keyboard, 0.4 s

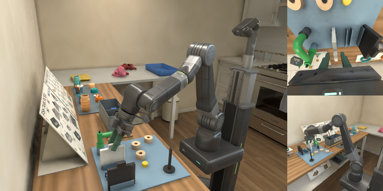R -112 462 695, -40 90 -17, 39 0 -92, 36. Base. Camera 573, 1 34 94, 100 -3 0

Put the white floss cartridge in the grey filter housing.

> r3 x36
